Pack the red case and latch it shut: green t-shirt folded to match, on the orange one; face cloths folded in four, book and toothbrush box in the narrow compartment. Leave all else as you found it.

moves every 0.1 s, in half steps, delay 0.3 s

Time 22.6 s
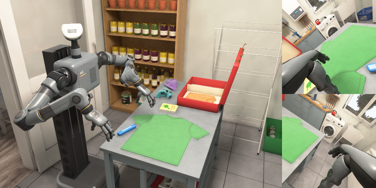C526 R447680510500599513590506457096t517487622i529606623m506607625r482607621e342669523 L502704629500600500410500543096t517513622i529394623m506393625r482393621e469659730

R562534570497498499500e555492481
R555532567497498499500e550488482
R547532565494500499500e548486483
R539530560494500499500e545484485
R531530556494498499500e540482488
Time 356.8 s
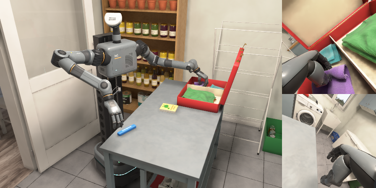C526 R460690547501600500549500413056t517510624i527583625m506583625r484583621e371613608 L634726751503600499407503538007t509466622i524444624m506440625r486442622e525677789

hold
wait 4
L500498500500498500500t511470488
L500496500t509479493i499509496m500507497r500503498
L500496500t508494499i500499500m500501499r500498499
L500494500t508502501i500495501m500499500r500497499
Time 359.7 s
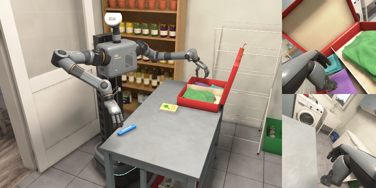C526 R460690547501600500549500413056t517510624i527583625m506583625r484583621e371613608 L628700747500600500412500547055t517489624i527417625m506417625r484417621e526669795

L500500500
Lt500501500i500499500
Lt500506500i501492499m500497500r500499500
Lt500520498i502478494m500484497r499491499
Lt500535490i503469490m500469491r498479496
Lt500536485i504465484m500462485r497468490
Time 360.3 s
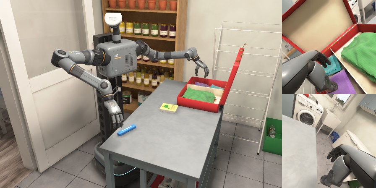C526 R460690547501600500549500413056t517510624i527583625m506583625r484583621e371613608 L627698746500600500412500548060t517492624i527415625m506415625r484415621e527668795

Lt501525486m500473488r497468487
Lt501513490i502487491m500486492
Lt500507494m500493496r499488493
Lt500503496m500496497r499493495
hold
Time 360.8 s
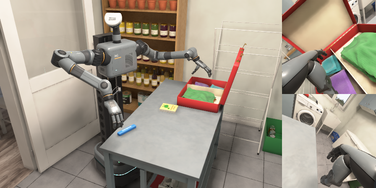C526 R460690547501600500549500413056t517510624i527583625m506583625r484583621e371613608 L627699746500600500412500548096t517532612i531373609m506374611r480379611e526668795

L499500498t500499500i500502502m500502501r500501500
L486496483500506500500t500499500i500501501m500501501r500501500
L471490459500516500500t500499501r500501501
L461488447500524500500t500498501i500501500r500501501
L456490443500526500500i500501501m500501501r500500501
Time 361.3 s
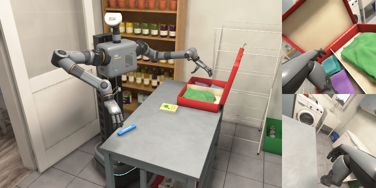C526 R460690547501600500549500413056t517510624i527583625m506583625r484583621e371613608 L627699745500600500413500549096t517536607i532371607m506370608r480371605e526668795

L454492444500526500500t499498501m500501500r500502502
L455494446500526500500i500499499r500500501e500492504
L455494446500526500500i500499500r500503502
L452496445498526501500t500495504i500503502m500502501r500503502
L451496443498528501500t500499502i500503503m500502503r500503502
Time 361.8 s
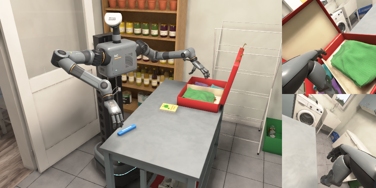C526 R460690547501600500549500413056t517510624i527583625m506583625r484583621e371613608 L616696731500600500425500567096t517533609i532372608m506371609r480372607e526668795

L452496445498528501500t500499502i499505504m500503504r500503502
L451498446500528500500t500500501m500504504r500502502
L449500447500528500500t500497502i500501501m500501500r500502502
L447500444500528500500t500500501i500500501m500501500r500500501
L444500443498530501500t500498501i500502501m500501501r500501501
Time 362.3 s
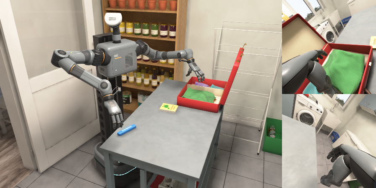C526 R460690547501600500549500413056t517510624i527583625m506583625r484583621e371613608 L604695716500600500445500583096t517531612i531376611m506374612r480376609e527667795

L439502442498534501500t500502498i500502501m500499500
L436506441500534500500t500499501i500502501m500499500r500502501
L433508441500536500500t500495503i500504502m500501500
L431510442498536501500t500499502i500502502m500504503r500502501
L431510442498536501500t500499501i500501500m500501500
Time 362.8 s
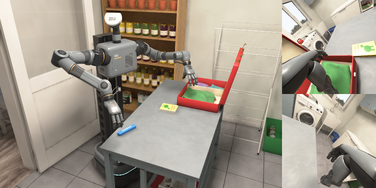C526 R460690547501600500549500413056t517510624i527583625m506583625r484583621e371613608 L588695700501600500471500596096t517530612i531378613m506375613r480377611e530667794

L434512445500534500500t500504498i500498499m500500501
L436514449500532500500t500499501i500499500m500499500r500501501
L440516451498530501500t500494503i500504502m500503501r500501501
L447516455498526501500t500499501i500502502m500504503
L454518463500520500500t500497501i500502501m500502501
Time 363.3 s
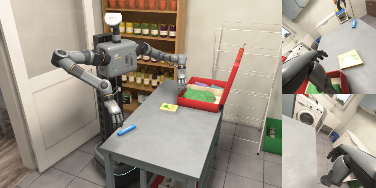C526 R460690547501600500549500413056t517510624i527583625m506583625r484583621e371613608 L571699684501600500503499600096t517528614i531379614m506376614r481379612e537666789

L462520467500518500500t500505497i500498499m500499500
L467522471498516501500t500499500i500501501m500501500
L471528474498512501500t500492504i500506503m500504501
L474532474500512500500t500482508i499511505m500507503
L476536477500510500500t500503499i500498499m500500501
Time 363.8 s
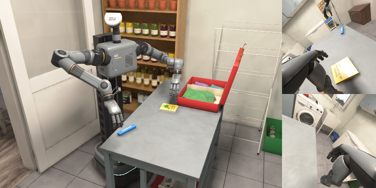C526 R460690547501600500549500413056t517510624i527583625m506583625r484583621e371613608 L558704673501600500525499597096t517527615i531381615m506379615r481380613e543668782

L480542480498508501500t500508496
L482546483498506501500
L486544485500506500500i500498499
L492532491t500501499
L497514495
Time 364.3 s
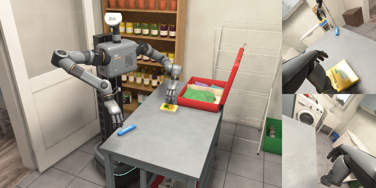C526 R460690547501600500549500413056t517510624i527583625m506583625r484583621e371613608 L552714667500600500534500594096t517524617i530382616m506381617r481380613e545672776

hold
hold
L499516503
L499534503498500501500
L499538503
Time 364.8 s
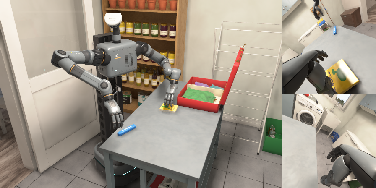C526 R460690547501600500549500413056t517510624i527583625m506583625r484583621e371613608 L550719665500600500536500593096t517525616i530381616m506380617r481380613e544674774

L500534500t500499500i500501500r500501501
L500532500i500501501m500501501
L498532501t500499500i500502501m500502501r500502502
L500526500499500498500t500497501i500502501r500502501
L500518500t500501500m500501501
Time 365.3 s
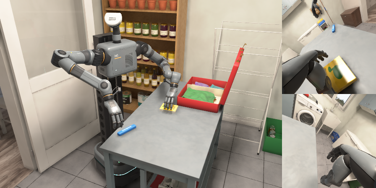C526 R460690547501600500549500413056t517510624i527583625m506583625r484583621e371613608 L550727666500600500536500593096t517524616i530382616m506380617r481381614e543676774

L500510500t500501500
hold
hold
Lt500498500i500501501m500503502r500503502
Lt500496502i500503503m500504503r500504503
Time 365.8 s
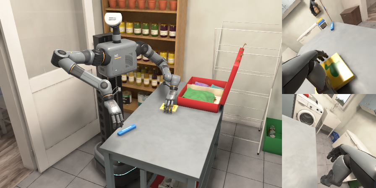C526 R460690547501600500549500413056t517510624i527583625m506583625r484583621e371613608 L550733666500600499536501593096t517524617i530384617m506382618r481383615e541678774

Lm500504502
Lt500497501i500501500m500502500
Lt500492502i500504500m500503500
Lt500499500i500501500m500500501
Lt500499500i500505503m500502502r500504502
Lt500503500i500497500m500500501r500503502
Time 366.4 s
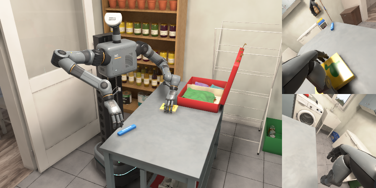C526 R460690547501600500549500413056t517510624i527583625m506583625r484583621e371613608 L550733666500600499536501593096t517519618i530387619m506387621r481387618e541678774

Lt500498502i500503502m500503502r500503502
Lt500497501i500501501m500502501
Lt500488503i499508503m500506502r500501500
Lt500498500i500502500m500501500
Lt500495502i500504501m500502500r500505501
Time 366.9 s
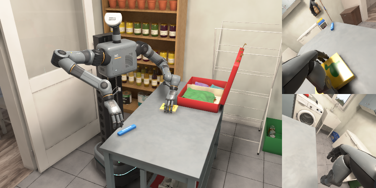C526 R460690547501600500549500413056t517510624i527583625m506583625r484583621e371613608 L550733666500600499536501593096t517517620i530389621m506389623r482390620e541678774

Lt500491502i500505501m500503500
Lt500484503i500508503m500505501r500503501
Lr500501500
Lt500483504i499513505m500511502r500504501
Lt501480504i499517505m500512501r500505501
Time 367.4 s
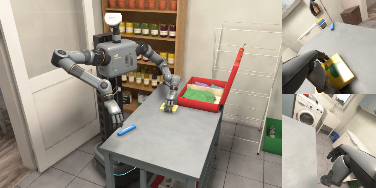C526 R460690547501600500549500413056t517510624i527583625m506583625r484583621e371613608 L550733666500600499536501593096t517508622i529394622m506394624r482394621e541678774

hold
Lm500508501
Li499514503m500507500
hold
hold
hold
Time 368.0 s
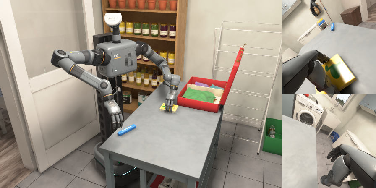C526 R460690547501600500549500413056t517510624i527583625m506583625r484583621e371613608 L550732665500600499536501593096t516510623i529396624m506397625r482397621e541678774

hold
Lt502476504i499512503m500506500
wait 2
L502500503
L502496503504500500500
L501490502
L498484501
L498478501502502499500
L498472501
L499466498
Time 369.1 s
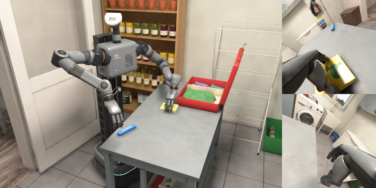C526 R461690547500600500549500413056t517510624i527583625m506583625r484583621e371613608 L550731666500600500536500593096t517510623i529397624m506398624r482397621e542678773

L502464499
L502476499i500510502r499502500
hold
L500498500
hold
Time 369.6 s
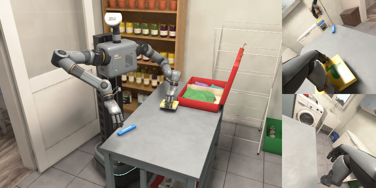C526 R460690547501600500549500413056t517510624i527583625m506583625r484583621e371613608 L550723666500600501537499593096t517510623i529397624m506398624r482397621e544675774

L500496500t502475504r499503501
L500480500
L501460502500498500500
L501452502i500510502r499502500
L501454502498498501500
L504458502497498499500i500510502r499502500
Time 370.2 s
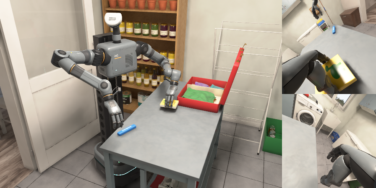C526 R460690547501600500549500413056t517510624i527583625m506583625r484583621e371613608 L550721665500600501537499593096t517510623i529397624m506398624r482397621e545674774

L504464502500496500500i500510502r499503501
L504470502500496500500i500509502r499503501
L507476503500496500500t503475504i500509502r499503501
L512482507500494500500i500509502r499502501
L519484511500490500500t502475504i500509502r499502501
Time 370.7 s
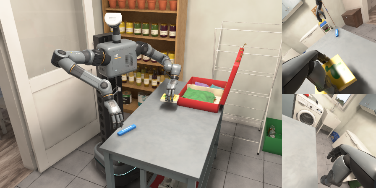C526 R460690547501600500549500413056t517510624i527583625m506583625r484583621e371613608 L551709666500600500534500594096t517510623i529397624m506398624r482397621e547671775

L531486515500486500500i500509502r499502500
L540488522500482500500i500509502r499501500
L551490527500478500500t501475504i500509502r499501500
L558490531500476500500i500509502r499502501
L564490537500476500500i500509502r499503501e482498524
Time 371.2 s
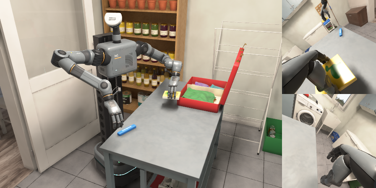C526 R460690547501600500549500413056t517510624i527583625m506583625r484583621e371613608 L555704668500600500527500596096t518510623i529397624m506398624r482397621e546669777

L567492538500474500500i500509502r499502501
L568494539502472499500i500509502r499502500
L569494541502472499500t501475504i500509502r499501500
L567496540500472500500i501508502r499501500
L564496540500474500500i501508502r499502501
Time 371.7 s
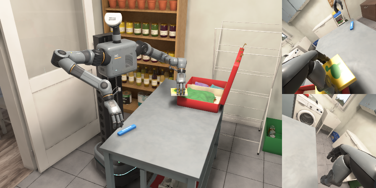C526 R460690547501600500549500413056t517510624i527583625m506583625r484583621e371613608 L571702677500600499505501600096t517510623i529397624m506398624r482397622e542667783

L564498540502474499500i501508502m500506501r499503501
L562498541502476499500i501508502r499502501
L563500542500474500500i501508502r498502500
L565498546499474498500i501508502r498501500
L566498547500474500500i501508502r498502500
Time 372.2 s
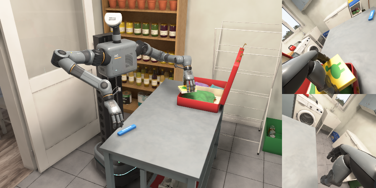C526 R460690547501600500549500413056t517510624i527583625m506583625r484583621e371613608 L589701688500600500479500598096t517510623i529397624m506398624r482397622e539667787

L568500549500472500500i501508502r498502501
L569500548502472499500i501508502r498503501
L569500551502474499500i501508502r498502501
L568498549502474499500i501508502r498502500
L563498550500474500500i501508502r498501500
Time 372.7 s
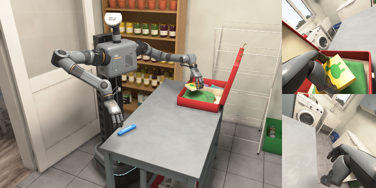C526 R460690547501600500549500413056t517510624i527583625m506583625r484583621e371613608 L606701701500600499456500590096t517510623i529397624m506398625r482397621e537667788

L562496548499474498500i501508502r498501500
L559498547501476497500i501507502r498502501
L555500545502478499500i501507502r498502501
L552498543500480500500i501508502r498502501
L550498541500480500500i501508502r498502500
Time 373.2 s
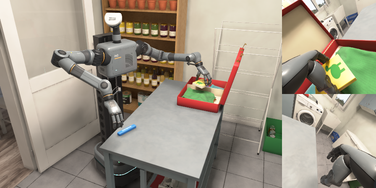C526 R460690547501600500549500413056t517510624i527583625m506583625r484583621e371613608 L624701715500600499435500576096t517510623i529397624m506398625r482397621e539666788

L548500541502480499500i501508502r498501500
L546502542502480499500i501508502r498502500
L546502542499482498500i501508502r498502501
L543504541499482498500t502475504i501508502r498503501
L539506539502482499500i501508502r498502501
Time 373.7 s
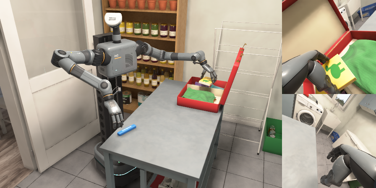C526 R460690547501600500549500413056t517510624i527583625m506583625r484583621e371613608 L638701727500600500422500562096t517510623i529396624m506397625r482396622e542665785

L536508534502484499500i501508502r498502500
L533508529500488500500i501508502r498502500
L525508524500490500500i501508502r498502500
L519510519500492500500i501508502r498502501
L513514513i501508502r498503501
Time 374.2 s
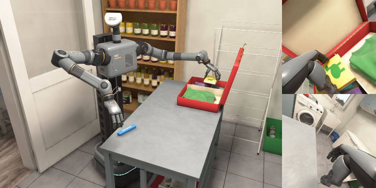C526 R460690547501600500549500413056t517510624i527583625m506583625r484583621e371613608 L649703738500600500413500548096t517510623i529396624m506397625r482396622e545664782

L510516508501498497500i501508502r498503501
L506522506501498497500i501508502r498502500
L506530506500498500500t501475504i501508502r498502500
L505534504500498500500i501508502r498502500
L504534502i501508502r498503501
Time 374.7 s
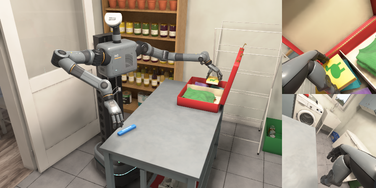C526 R460690547501600500549500413056t517510624i527583625m506583625r484583621e371613608 L654707742500600500410500543096t517510623i529396624m506397625r482397622e547664780

L500522500i501508502r498503501
Li501508502r498503501
Li501508502r498502501
Li501508502r498502500
L500500500i501508502r498502500
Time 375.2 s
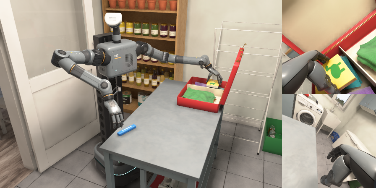C526 R461690547500600500549500413056t517510624i527583625m506583625r484583621e371613608 L655715743500600500409500542096t517510623i529396624m506397625r482397622e547667778

L502510499i501508502r498502500
L504522495i501508502r498503501
L506528494i501508502r498503501
L506528494501502502500i501508502r498503501
L502518496i501508502m500507500r498502501
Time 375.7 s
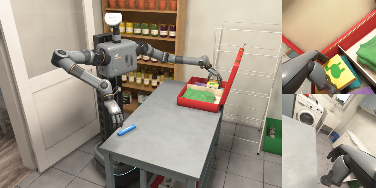C526 R460690547501600500549500413056t517510624i527583625m506583625r484583621e371613608 L655716743500600500409500542096t517510623i529396624m506397625r482396621e547667777

L499504498500500500500i501508502r497502501
L498498501i501508502r497502501
Li501508502r497502500
Li501508502r497502500
L500502500i501508502r497502500
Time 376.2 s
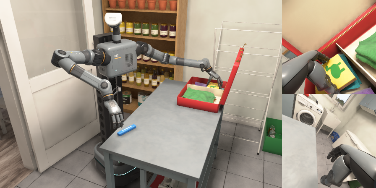C526 R461690547500600500549500413056t517510624i527583625m506583625r484583621e371613608 L656722742500600500410499543096t517510623i529396624m506397625r482396622e548669774

L500506500i501508502r497503501
L500508500i501508502r497503501
L500508500i501508502r497503501
L500508500i501508502r497502500
L500508500i501508502r497502500
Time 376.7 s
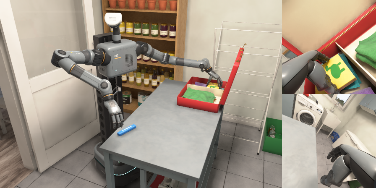C526 R460690547501600500549500413056t517510624i527583625m506583625r484583621e371613608 L656722742500600500410500543096t517510623i529396624m506397625r482396622e548669774

L500508500i501508502r497502500
L498508501i501508502r497503501
L498508501i501508502r497503501
L498510501i501508502r497503501
L500498500i501508502r497502501
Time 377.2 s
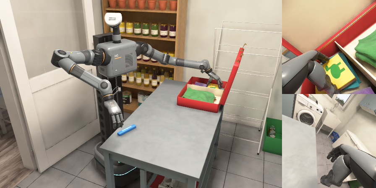C526 R460690547501600500549500413056t517510624i527583625m506583625r484583621e371613608 L656725742500600500410500543096t517510623i529396624m506397625r482396622e548670773

Li501508502r497502501
Li501508502r497502500
Li501508502r497502500
Li501508502r497502500
Li501508502r497503501
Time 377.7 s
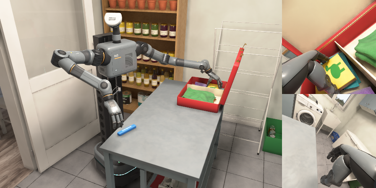C526 R460690547501600500549500413056t517510624i527583625m506583625r484583621e371613608 L656725742500600500410500543096t517510623i529396624m506397625r482396622e548670773

Lt502475504i501508502r497503501
Li501508502r497503501
Lt501484504i501505502m500505501r498502500
Lt500496501i500501500m500501500r499500500
Lt500501500i500499500m500499500r500499500
L499500498t500501500i500498500m500498500r500498500
Lt500501500i500497499m500498500r500497499
Lt500501499i500497499m500497500r500497499
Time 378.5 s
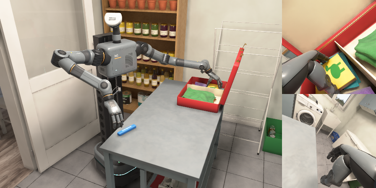C526 R460690547501600500549500413056t517510624i527583625m506583625r484583621e371613608 L656725742500600500410500543096t517511622i529396624m506397625r482396622e548670773

L500498500t500507496i501495497m500493497r499494497
hold
Lt500504498i500496498
Li500497498
L500496500t501500500i501495497m500499499r500499499
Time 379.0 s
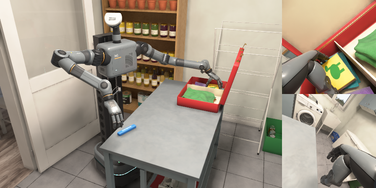C526 R460690547501600500549500413056t517510624i527583625m506583625r484583621e371613608 L656725742500600500410500543096t516516620i529392623m506391623r482391620e548670773

L498488501m500499500
L497476502t500501500m500499500
L495460503r500499500
L492448503
L487444506
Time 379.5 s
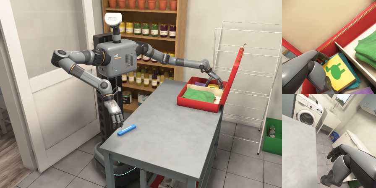C526 R460690547501600500549500413056t517510624i527583625m506583625r484583621e371613608 L656723742500600500410500543096t517518619i529392622m506387621r481388618e548670774

L483446506t500497501i500499499m500503501r500503501
L478450507
L469456503t500495502i500501500m500504502r500504502
L458462501500502500500t500497501i500501500m500500501r500503502
L448466498500504500500t500501499i500501500r500501501
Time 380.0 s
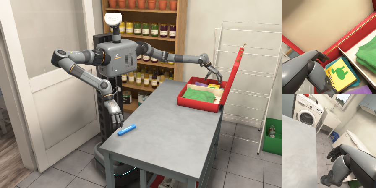C526 R460690547501600500549500413056t517510624i527583625m506583625r484583621e371613608 L653709743500600500409500543096t517518619i529393623m506388622r482389618e546666780

L438468497501506502500t500498501m500504501r500504501
L443474496
L466488498t500498502
L490498499t500498502
Lt500497501i500499500m500503501
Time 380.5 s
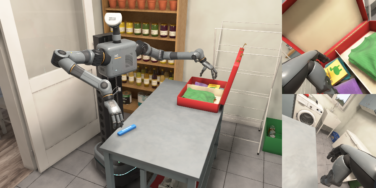C526 R460690547501600500549500413056t517510624i527583625m506583625r484583621e371613608 L640700743500600501411500545096t517515621i528400625m506392624r482393620e538665789

Lt500498501i500496499m500501501
hold
L497498499t500498501i500498500m500501500r500502500
L482496483500504500500
L459494460500508500500t500498501i500502501m500500499
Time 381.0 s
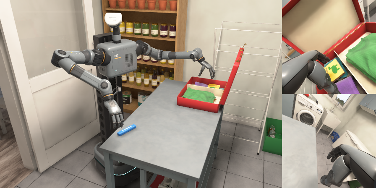C526 R461690547500600500549500413056t517510624i527583625m506583625r484583621e371613608 L637699742500600501411499545096t517511622i529398625m506396625r482395621e536665791

L444494443498508501500r500502500
L439494439498508501500t500494502i500505501m500501500r500504500
L440494441500510500500t500497500i500503500m500504500
L442494440500510500500t500497500i500501500m500502500r500504500
L442496440498508501500t500503499i500497499r500501500
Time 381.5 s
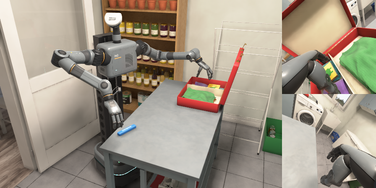C526 R460690547500600500549500413056t517510624i527583625m506583625r484583621e371613608 L629698733500600500413500550095t517508623i529399625m506396624r482398621e533667792

L440496441498508501500t499499500i500503499m500505500r500503500e494502502
L439496439498508501500t500511496i500504500r500503500e497500502
L439496439500508500500t500505499i500505500m500506500r500504500
L439498439500508500500t500506498i500503500m500505500r500504500
L439498439498506501500t500505498i500504500m500505500r500504500
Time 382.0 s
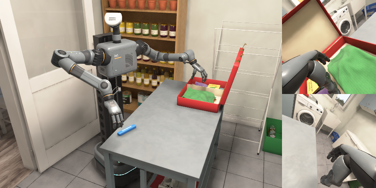C526 R460690547501600500549500413056t517510624i527583625m506583625r484583621e371613608 L613696717500600500417500556088t517507623i528403625m506401624r483403621e530669792

L439500439498506501500t500501500
L439500439500506500500t500494502i500503500m500503500r500502500
L439500439500506500500t500489503r500502500
L440500437500506500500t500490502i500502500m500502500r500502500
L438502438499506503500t500490501
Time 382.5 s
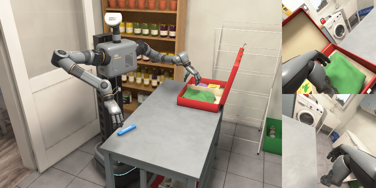C526 R460690547501600500549500413056t517510624i527583625m506583625r484583621e371613608 L597696700500600500421501561090t517515621i528408625m506408624r483408621e531670791

L438504438499506503500t500494500i500502500m500502500r500502500
L438504438500506500500t500496500i500502500r500502500
L438504438500506500500t500496500i500503500m500503500r500503500
L437504436498506501500t500496500
L437504436498506501500t500496500i500502500m500503500r500503500
